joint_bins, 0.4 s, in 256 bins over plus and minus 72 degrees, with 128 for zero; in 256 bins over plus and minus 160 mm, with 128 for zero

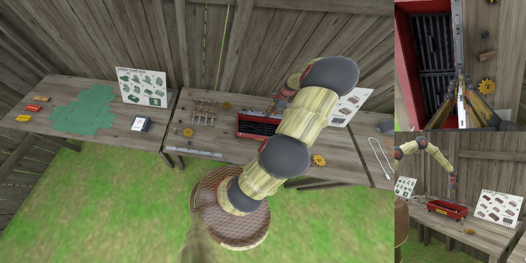R joints 43 25 28 80 0 46 67, 493 -433 143, 0 -1 -100, 94 -35 1, 6. Torso joints 266. Base. Camera 42 173 919, 46 -8 -88, -18 -98 0

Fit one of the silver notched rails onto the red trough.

128 129 128 127 128 127 128 0 128 128 128 128
